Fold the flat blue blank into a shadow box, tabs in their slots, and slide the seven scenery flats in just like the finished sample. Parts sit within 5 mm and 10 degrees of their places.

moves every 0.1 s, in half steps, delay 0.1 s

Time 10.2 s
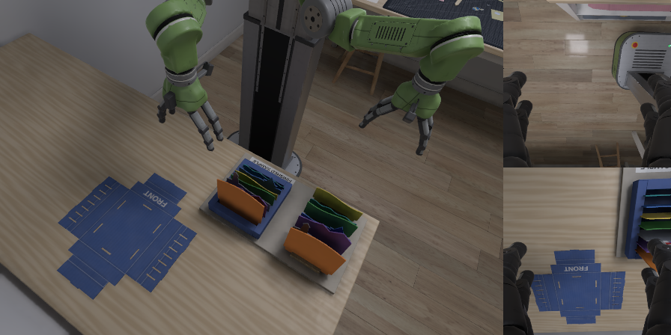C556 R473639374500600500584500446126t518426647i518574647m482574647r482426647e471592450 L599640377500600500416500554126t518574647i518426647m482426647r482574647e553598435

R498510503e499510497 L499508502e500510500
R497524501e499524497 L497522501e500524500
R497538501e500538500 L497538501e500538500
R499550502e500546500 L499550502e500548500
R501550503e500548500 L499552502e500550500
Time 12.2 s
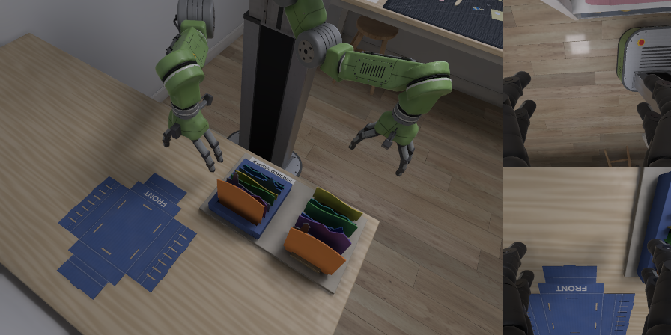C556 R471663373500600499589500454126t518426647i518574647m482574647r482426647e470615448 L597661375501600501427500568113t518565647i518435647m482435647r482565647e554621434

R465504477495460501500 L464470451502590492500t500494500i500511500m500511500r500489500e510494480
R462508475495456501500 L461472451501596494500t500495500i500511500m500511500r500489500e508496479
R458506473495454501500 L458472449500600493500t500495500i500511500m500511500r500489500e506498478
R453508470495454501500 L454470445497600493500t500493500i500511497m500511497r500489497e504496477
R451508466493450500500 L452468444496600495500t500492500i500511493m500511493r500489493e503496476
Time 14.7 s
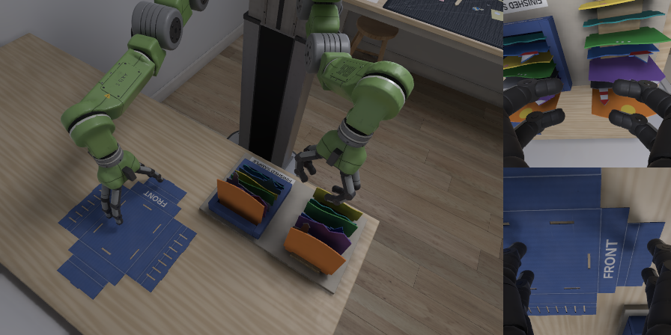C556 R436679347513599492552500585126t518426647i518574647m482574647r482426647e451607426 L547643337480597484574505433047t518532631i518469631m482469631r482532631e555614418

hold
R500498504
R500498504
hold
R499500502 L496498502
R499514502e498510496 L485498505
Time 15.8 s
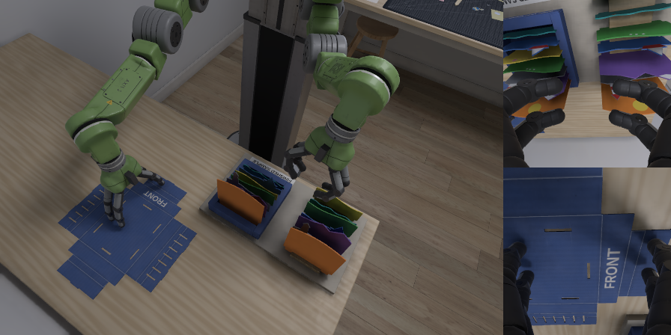C556 R436685347513599492552500585126t518426647i518574647m482574647r482426647e451610425 L539642339480597484575504433047t518532631i518469631m482469631r482532631e553615419

R494512515 L443492513
R486512524 L441492514
R477512531 L437494516
R470512538i500498501 L438494519
R467512548 L439492520
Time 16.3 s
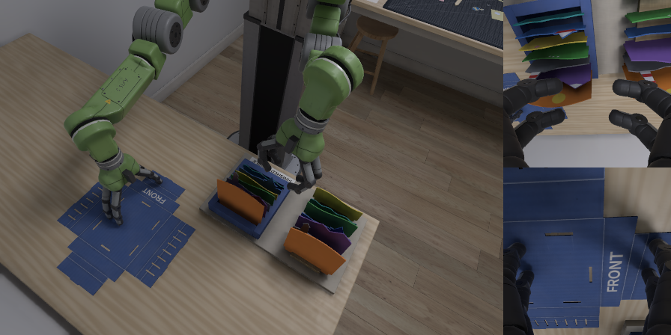C556 R433685351513599492552500585126t518425646i518576646m482574647r482426647e449612429 L523641343480597484575504434047t518532631i518469631m482469631r482532631e550617419

R468512558 L442494523
R469512568i500496502e499516530 L442496526e485522491
R474512575t501502501 L443498529503500499500
R483512583 L445498530
R491512585t501502501i500496502 L446498533503500499500
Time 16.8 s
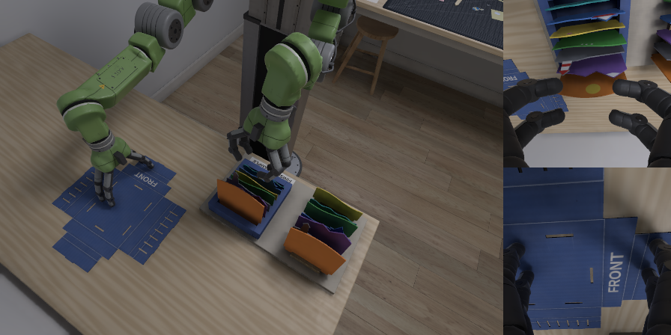C556 R425685366513599492553500585126t518425646i518576646m482574647r482426647e449616443 L508640349481597485575504434047t518532631i518469631m482469631r482532631e546620419

R503512585i500495502 L448498536503500499500
R510512585t501502501 L450500538504500498500
R515512584 L451502539
R518512583t501503501 L450502540503500499500
R518512583i500495501 L450502540503500499500
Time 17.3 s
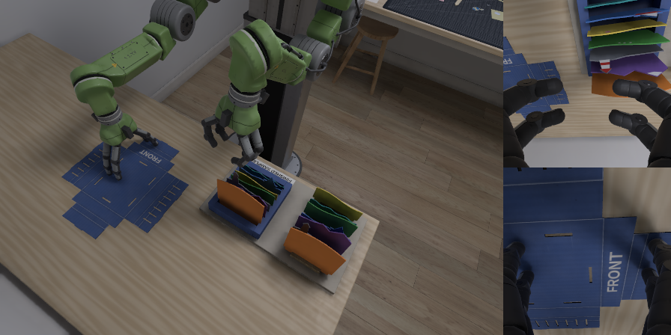C556 R426685387513599492553500585126t519425646i518575647m482574647r482426647e456621462 L494640359483598487575505434047t518532631i518469631m482469631r482532631e543620420

R521512582 L451502539504500500500
R521512582t500504501 L453504540505500499500
R517512580 L453510540
R517514573t499503501i500497502 L454516538503502499500e486502503
R516514568t499503501 L453520535503502499500e486500503
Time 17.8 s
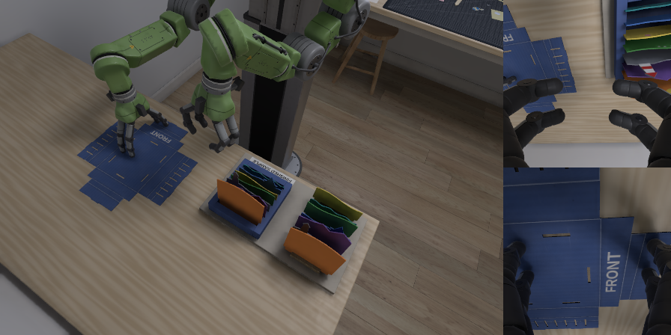C556 R431685407513599492553500585126t519426646i518573646m482574647r482426647e464622478 L481642369484598490575506434047t518532631i518469631m482469631r482532631e539620421

R515514560i500498502 L457528533504500498500e485504502
R514514550e519504530 L461536530507500497500e487506502
R512514542 L466542526507500497500e488508500
R510510534498500499500 L469546521505500499500e487516499
R507504523i500497501 L473550519505500499500
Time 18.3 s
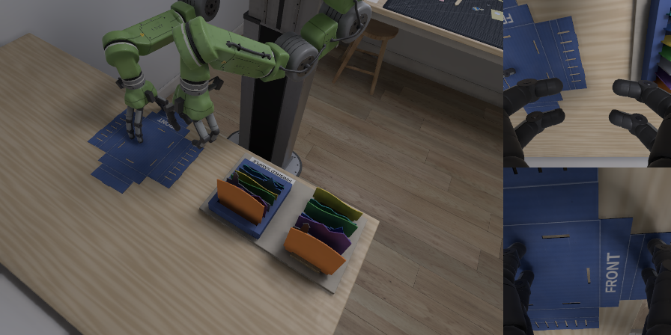C556 R433685418513599492552500585126t518426646i518574647m482574647r482426647e470621487 L470652377488599495575506434047t518532631i518469631m482469631r482532631e535622421

R504496512 L476552516507500497500
R501484505 L479554515507500497500
R498474499498500499500 L480552514505500499500
R488474486496500495500t500498500i500502499 L484548511505500499500
R474480470493500489500 L487544511
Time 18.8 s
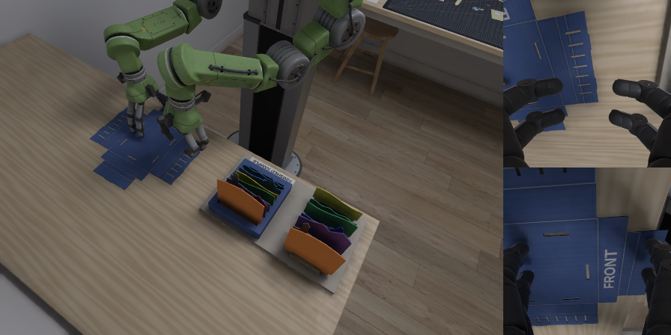C556 R433681419515599491553500585126t518428647i518572648m482574647r482426647e469620487 L464668382491600502575508435047t518532631i518469631m482469631r482532631e531628420

R464488460490500485500t500498499 L488538509503500499500
R458492457489500484500 L489532507503500499500
R460496458490500485500 L491528507503500499500
R468498467491500488500 L493520508503500499500
R485498482 L497510505
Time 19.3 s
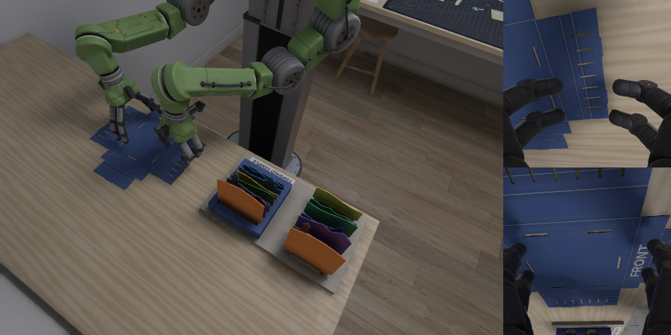C556 R423679408528595484552499585126t518426646i518573647m482574647r482426647e458620475 L461676383492600504575509435047t518532631i518469631m482469631r482532631e529631420

R498498496
R503498502500500500500
hold
hold
hold
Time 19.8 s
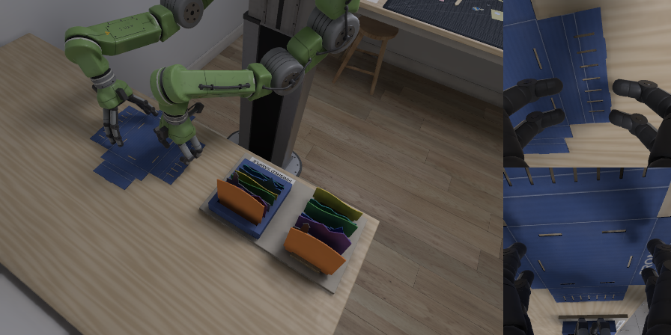C556 R422679407529594482552500585126t518426646i518573647m482574647r482426647e457620474 L460677384492600505575509435047t518532631i518469631m482469631r482532631e529631420

L502500501
R503498499 L504500500
R503498499
Re500536500
hold
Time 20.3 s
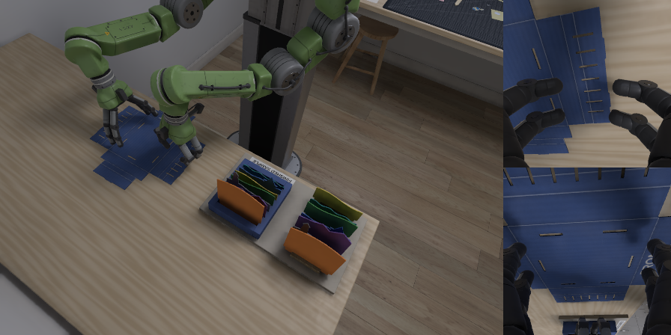C556 R422679407529594482552500585126t518426646i518573647m482574647r482426647e457622474 L461677383492600505575509435047t518532631i518469631m482469631r482532631e530631420

hold
R503502499e498518499 L502504501e498498499
R506520494500496500500 L506522501500496500500
R506536490500492500500 L510540503501494498500
R505532491 L512546503501494498500
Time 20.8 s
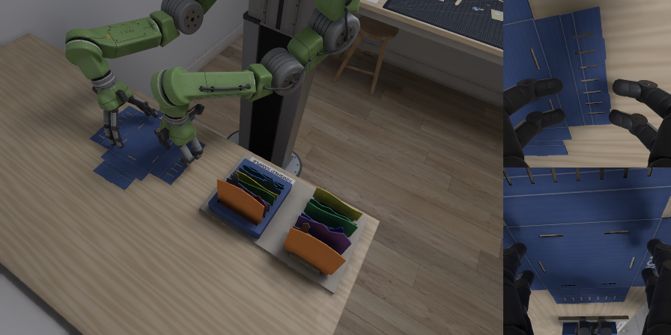C556 R423682406530594483551500586126t518426646i518573647m482574647r482426647e456626473 L461680384493600505577509436047t518532631i518469631m482469631r482532631e530633420

R502520497 L511544502503494499500
R503514502500500500500 L508536502504498498500
L502526501507500497500
L495512501
R502514504t501500501 L492506505504502498500
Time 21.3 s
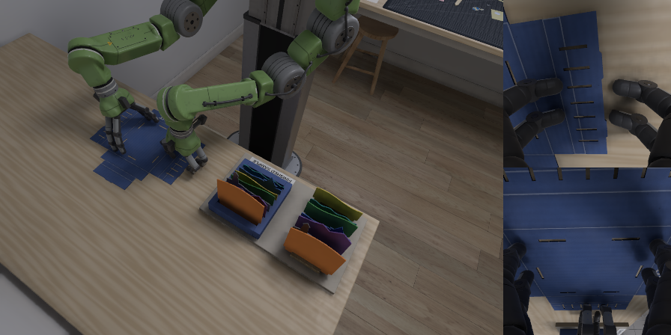C556 R423684405529594483549500587126t518426646i518576646m482574647r482426647e456626472 L463689384495600508579509439047t518532631i518469631m482469631r482531629e530635420

Ri500497501 L490506508503504499500
L490504508503504499500r500500502
Ri500496502 L494502506503504502500
L498500503504504505500r500499503
Rt502501500 L499498502499504509500
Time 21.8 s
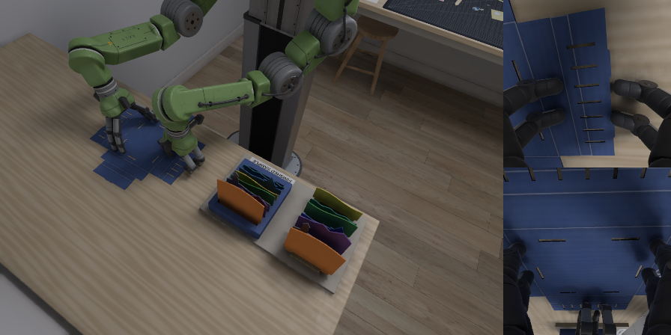C556 R423684405529594483549500587126t518426647i518576646m482574647r482426647e456627472 L461689385495599510577510437047t518532631i518469631m482469631r482534630e529635419

L499496502494504515500
Ri500495502 L499496502486504520500
L499494502478504522500r500497501
Ri500494502 L499494502473504521500r500496500
L496496502473502521500r500495499
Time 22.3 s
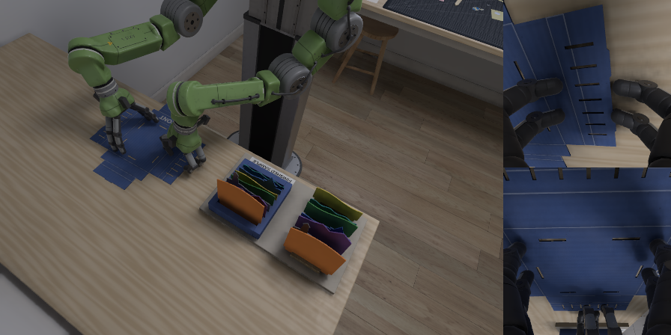C556 R423684405529594483549501587126t518426647i518576646m482574647r482426647e456627472 L461688385480598497573513433047t518532631i518469631m482469631r482535633e540639426

L496496502474496520500r500495498
Rt501501500i500494503 L493496503476490516500r500494498
Ri500493503 L492496505487482513500r500494497
L492496505498474511500r500494497
L493496503504468509500r500493497
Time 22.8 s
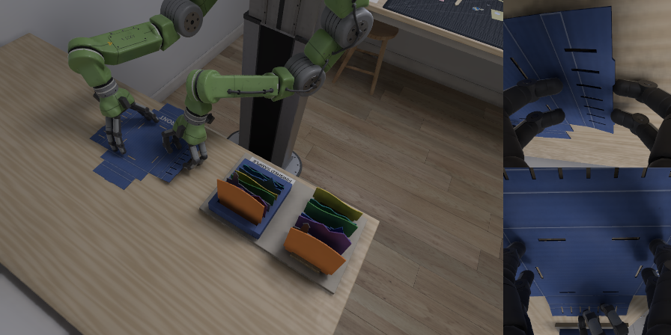C556 R423684405529594483549500587126t519425646i518575646m482574647r482426647e456626472 L459686385467591477578513438047t518532631i518469631m482469631r482534632e548643432

Ri500492503 L492498505507466509500
Rt500502501 L495498504510464506500t500499499
L498498503511464504500
L499496502513464505500
Ri500491503 L500498500513464505500
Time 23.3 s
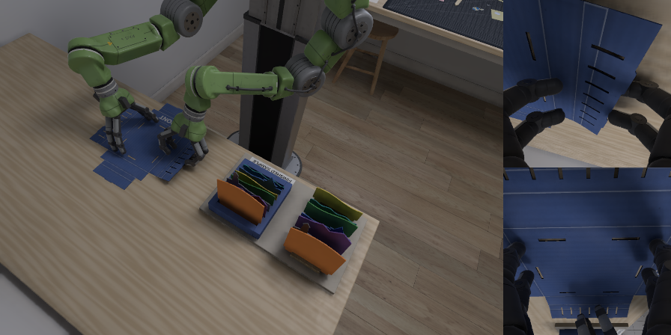C556 R423684405529594484549500587126t518426646i518576646m482574647r482426647e456626472 L459686385469591473592522467048t518532631i518469631m482469631r482530630e547643432

L500500500519466504500
Rt501502501 L497502501523470500500r500499500
Ri500490503 L491504504527480498500r500500501
L484506507529492494500t500498499r500501501
Rt501503501 L480504509524506491500r500500501
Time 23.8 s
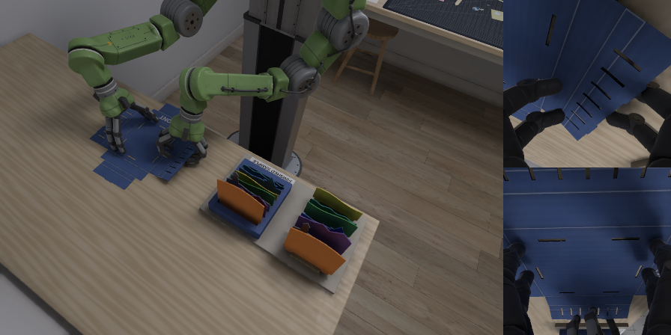C556 R423684405529594484549500587126t518425646i518575646m482574647r482426647e456626472 L458686386473595484596526495048t518533631i518469631m482469631r482530630e541642428

L479500508516516489500t500499500r500501500
Ri500490504 L480492509512518488500r500502500
Ri500489504 L481482508508516484500
Rt501504502 L480474509502512480500t500498500
L478470510500506481500
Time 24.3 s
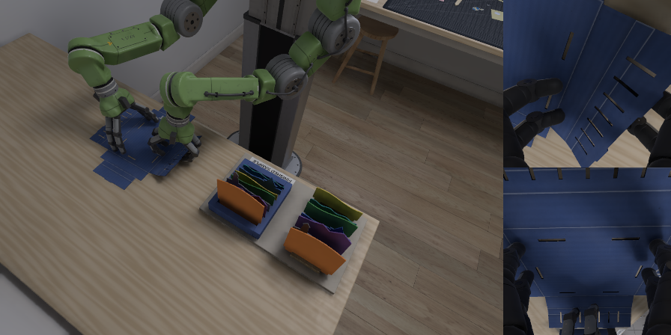C556 R423684405529594484549500587126t518425646i518575646m482574647r482426647e456626472 L454684388485599499598515486049t518533631i518469631m482469631r482531630e529637423

Ri500488504 L485480505
Lt500497499
Ri500488505
Ri500487505
L497496501499500497500
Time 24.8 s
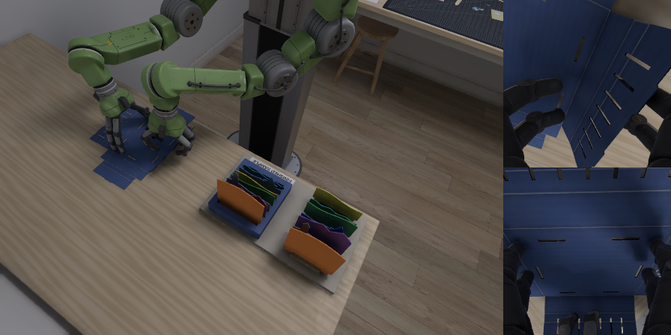C556 R423684405529594483549500587126t518426647i518575646m482574647r482426647e456626472 L452681389491600499598509484047t518532631i518469631m482469631r482531630e526635422

L484486507499500495500
L470480512500502493500
Rt501504501i500487504 L465482516505502491500t500499500
Ri500486504 L470490515510500492500
Rt501505501 L487498506509498493500
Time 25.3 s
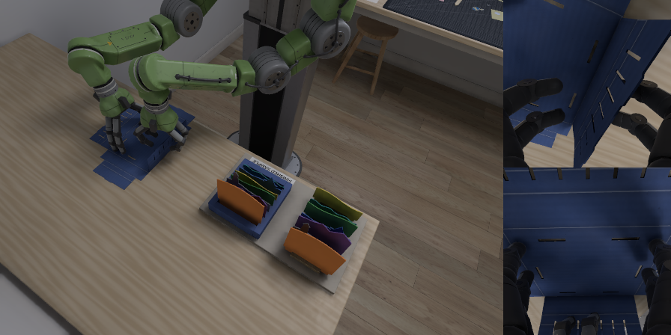C556 R423684405529594484549500587126t518425646i518575646m482574647r482426647e456626472 L446678392496600500599504483047t518532631i518469631m482469631r482531630e517630420

Rt501505502 L504506498507498497500t500499500
L530520485502496497500
Ri500485505 L550532474501494494500
L555538470501494494500
Ri500485505 L546534474503490495500t500500501
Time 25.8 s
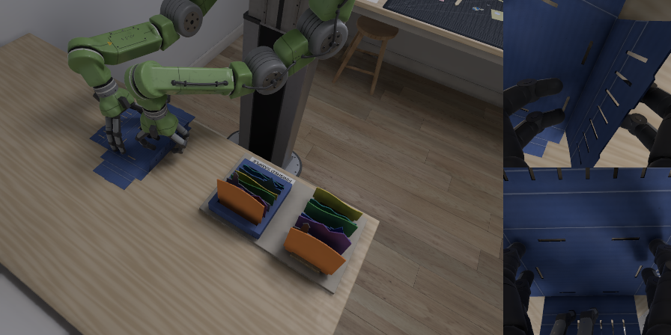C556 R423684405529594483549500587126t518425646i518575646m482574647r482426647e456626472 L452683389501600505599499487047t518531631i518469631m482469631r482531630e521632418

Rt501506502 L525528485506480494500t500501500
Ri500484505 L507518497506472494500e496496491
L499512502504468493500t500500499
L496510502502466492500
L495508504501464494500
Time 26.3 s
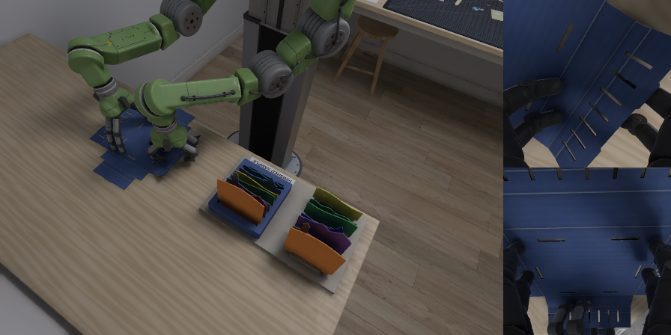C556 R423684405529594483549500587126t518425646i518575646m482574647r482426647e456626472 L456687386504600509600495508049t518534632i518469631m482467629r482531630e521632417

L492506505500464493500t500497498m500501502
Ri500483506 L491504507498466492500
Rt502507503 L491502507497470493500t500496498
L493502508498480499500t500496499m500500502
L496500507501492503500
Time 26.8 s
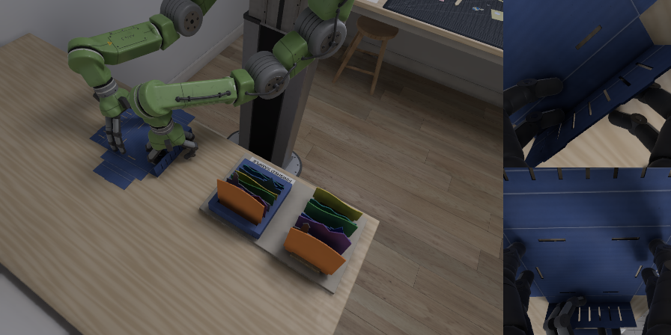C556 R423684405529594484549500587126t519426647i518575646m482574647r482426647e456626472 L455688387506599509593491535050t518535630i518469631m482468630r482531630e519633417

L501496503500506507500t501494499
Rt501507502i500482505 L507492500498518508500
L513488494494526506500t500494499
L517486491493530503500m500501500
Rt501507502 L518490490497526501500m500501499
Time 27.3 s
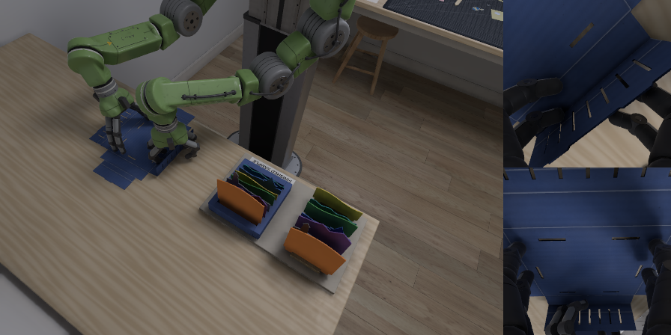C556 R423684405529594484549500587126t519425647i518575647m482574647r482426647e456626472 L457686386502600505598498518044t519529630i518469631m482467632r482531630e523634418

L518500490502516501500t500502500
L515508490503508499500t500503501
Ri500482505 L511512493503500495500t500504501m500503498
L504510498506488490500
L499506502509478485500m500505499
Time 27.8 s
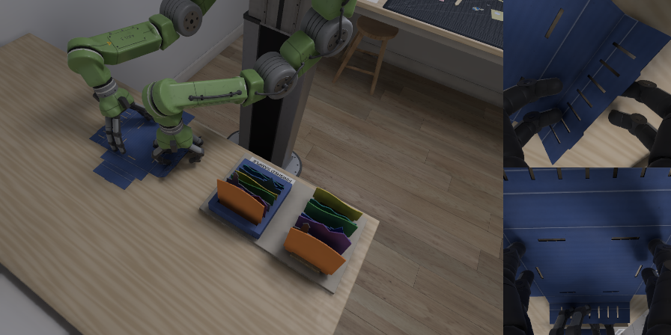C556 R423684405529594484549500587126t519425646i518574647m482574647r482426647e456626472 L460687384503600507599496511048t518532631i518469631m482465631r482531630e524633417

Ri500482505 L496504502510470483500
L495504504509466485500m500506500
L496506502504470489500t500498499m500506501
L498508503502476492500m500507501
L502508501500484496500t500497499
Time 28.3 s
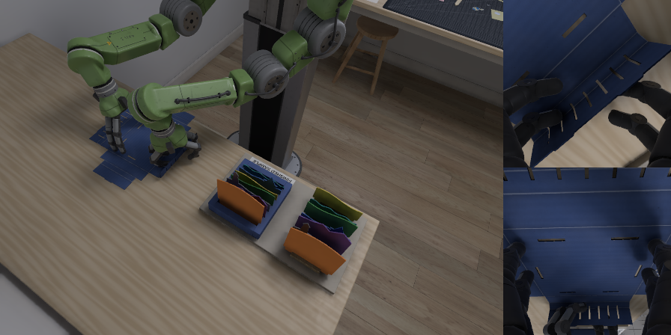C556 R423684405529594484549500587126t518425646i518574646m482574647r482426647e456626472 L458686385511598514593484533050t518535631i518469631m482466629r482531630e518630414

Lt500496499
L507506500502504504500m500506502
Rt501508503 L507504500501518510500t501495498
L501504503496524511500t501495498
Ri500481505 L494502506490526513500
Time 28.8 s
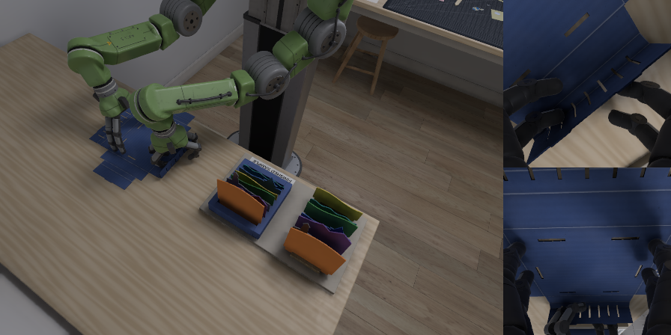C556 R423684405529594484549500587126t519426646i518574646m482574647r482426647e456626472 L459686385507599513596489527048t519533630i518469631m482470631r482531630e521632416

L487498511488528512500t500497500
L480490514488532512500m500500501
L478482513494532510500t499500501m500497500
L478474513498534508500t500502501m500496499
Rt501507502 L479464511500534507500t500502501
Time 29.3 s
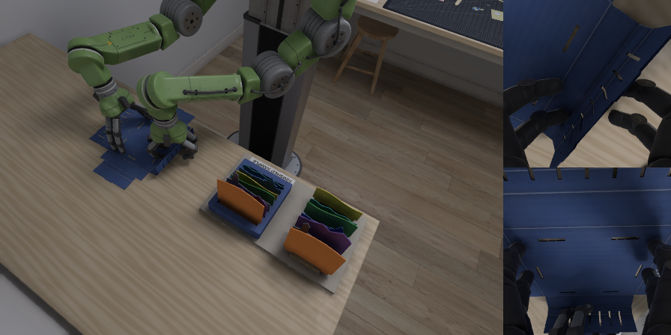C556 R423684405529594484549500587126t519426647i518574646m482574647r482426647e456626472 L454683388498600503600502495046t519530631i518469631m482470631r482531630e523633419

L486458508504534509500
L497456501504532512500m500499500
L513458494506530510500m500499500
Ri500481506 L535470481506526510500
L551486470507522509500
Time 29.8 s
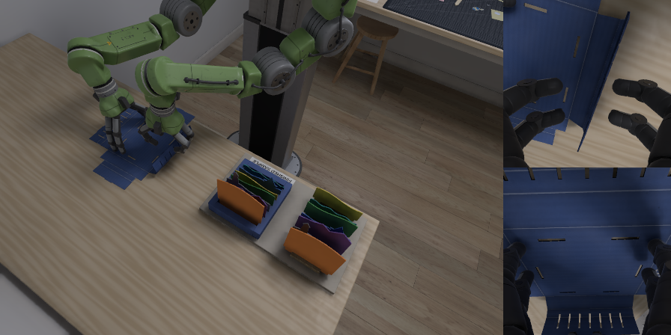C556 R423684405529594484549500587126t518426646i518574646m482574647r482426647e456626472 L454673388491599508594511469047t519532631i518469631m482468630r482531630e526630418

L556504468506514506500e537498496
L552514471505506503500e529500499
Re504512505 L536522479e521506501
L520524491501500498500
Ri500482505 L507514497
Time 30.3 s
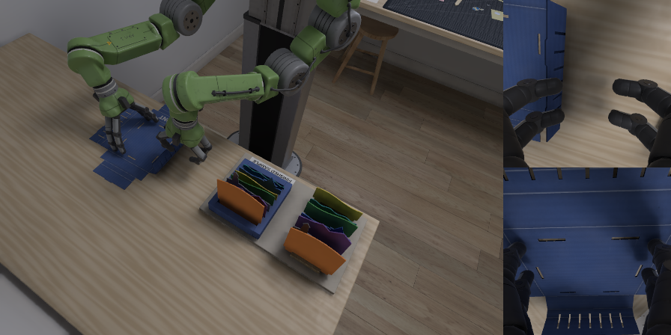C556 R423684405529594484549500587126t519426646i518574647m482574647r482426647e456626472 L466675381488598513591516461047t519532631i518469631m482468630r482531630e533631418

Rt501507503
hold
hold
L484510511501498503500
L467520520501498505500
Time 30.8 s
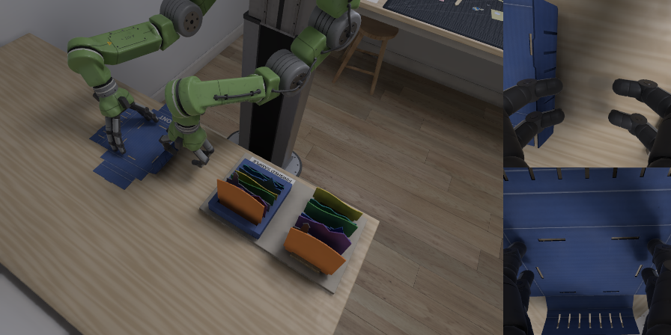C556 R423684405529594484549500587126t519426647i518574647m482574647r482426647e456626472 L465677382487598513591517462047t519532631i518469631m482468630r482531630e533632419

Rt500506502 L462524521501498505500
L465526519501496505500
L469526517499492502500i500499500
L472526516497488498500
Rt501506502 L472524516497482498500
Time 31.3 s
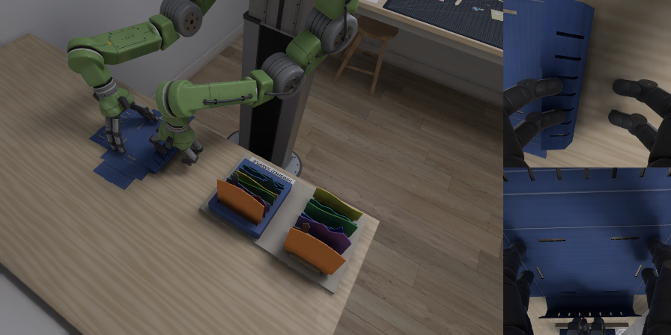C556 R423684405529594484549500587126t518426647i518574647m482574647r482426647e456626472 L455684387485598511593518468048t519532631i518468630m482470629r482531630e529635419

L471524518498478496500
L472518516497478489500m500498502
L474510512497478482500m500498502
Rt501505502i500483505 L477506512500478477500
L479504511506478474500m500499501
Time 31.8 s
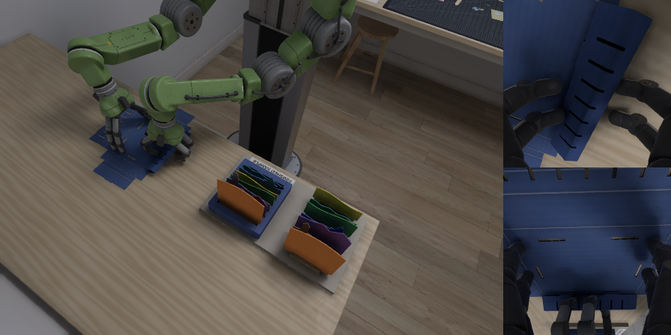C556 R423684405529594484549500587126t518426647i518574647m482574647r482426647e456626472 L449688391495600507599506487049t519532631i518468630m482467631r482531630e521633419

L483500509508478475500t500499499
L487494506506480478500
L493494503502478480500
L500494500502476485500t499497499m500501500
L501496498501480491500
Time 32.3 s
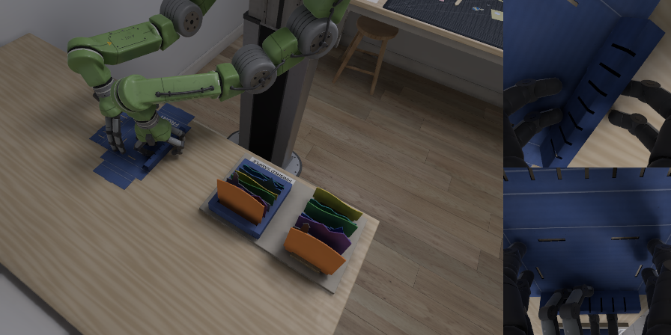C556 R423684405529594484549500587126t518426647i518574647m482574647r482426647e456626472 L447687392513598513599486506051t518535632i518468630m482465631r482531630e509627415

Rt501504501 L501500498501486498500
Ri500484504 L501500498501488498500t500496497m500504499
L502498497501488498500t500495497
L501498498499488497500m500505499
L503498499499490497500t501495497
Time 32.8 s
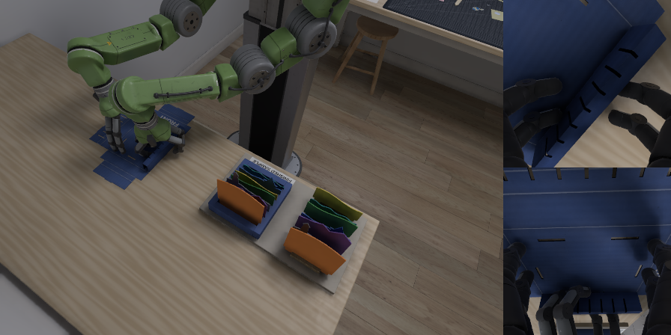C556 R423684405529594484549500587126t518426646i518574646m482574647r482426647e456626472 L447687392513598514598485516050t517534631i518468630m482466631r482531630e509627415

Ri500484505 L503498499499496502500
L503500499498504503500t501495498m500505499
L501502498500508504500
L497500501502510504500t501495499m500505499
L497500501502508501500t501496500m500505499
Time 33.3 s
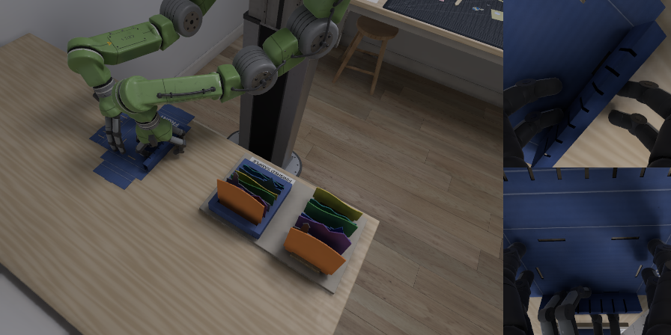C556 R423684405529594484549500587126t518426646i518574646m482574647r482426647e456626472 L448687392510599513599488509048t519532630i518468630m482468631r482531630e511628415

L497498501500510500500
L497498501503518502500t500496500
L500496500504526505500
L503496499502532508500t500497500m500502499
L505496499499534509500
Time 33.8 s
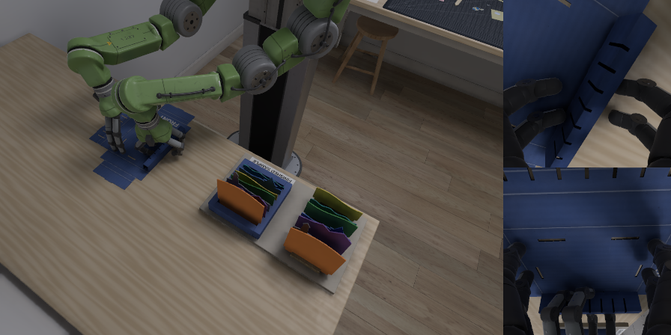C556 R423684405529594484549500587126t518426646i518574646m482574647r482426647e456626472 L447687392509599513599492490046t519530631i518468630m482470630r482531630e511628415

L507494497494534510500t500499500
L505494499494532510500t499500500
L503496499497520505500t499501500m500499500
Rt502504502i500485506
Lt499502500
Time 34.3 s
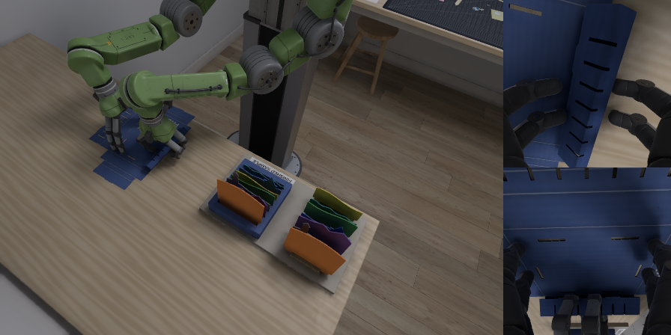C556 R423684405529594484549500587126t518426647i518574647m482574647r482426647e456626472 L448686391505600508595498469046t518530632i518468630m482470630r482531630e515629417

Ri500485505 L500500500500500500500m500499500
Rt501504501 Lt500501499m500498501
hold
Rt501503501
Ri500485504
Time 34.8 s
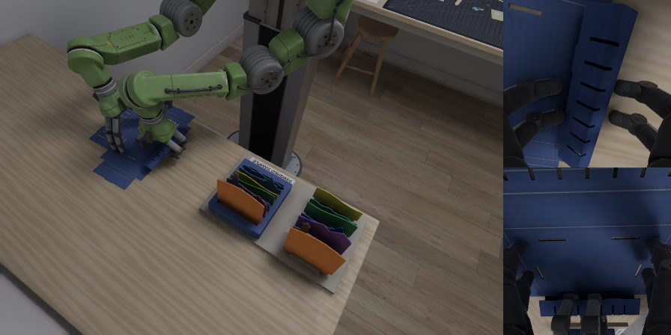C556 R423684405529594484549500587126t519426647i518574647m482574647r482426647e456626472 L448686391505600508595498469048t518532631i518468630m482468631r482531630e515629417

hold
Ri500486504 L499484502496496502500
Ri500486504 L493462503490490508500
L497446501493498512500
L509438496497514512500
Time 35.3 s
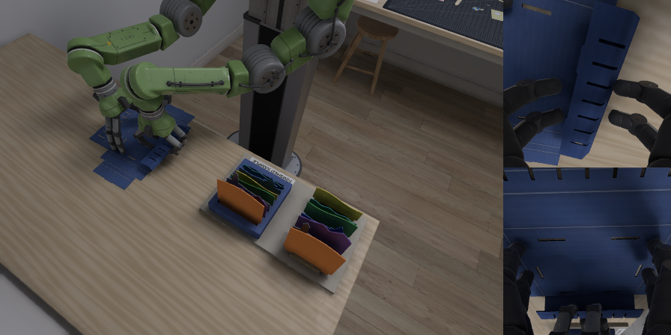C556 R423684405529594484549500587126t519426647i518573647m482574647r482426647e456626472 L447678391499600504596502471048t518532631i518468630m482468631r482531630e517629419

Ri500486504 L532450482504520512500
Re504508505 L555474470510516515500e553496497
L566496463512508512500
L566508463509502508500
Ri500487504 L550518471508500502500
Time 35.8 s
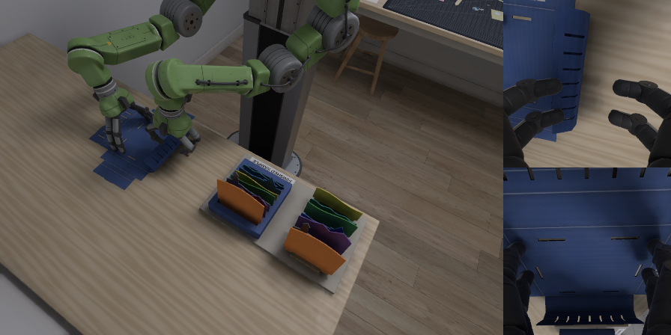C556 R423684405529594484549500587126t519426647i518573647m482574647r482426647e456626472 L461672384488599511591515461048t518532631i518468630m482468631r482531630e530629418

Rt500503501 L531524483
L514520492
hold
hold
L500500500
hold
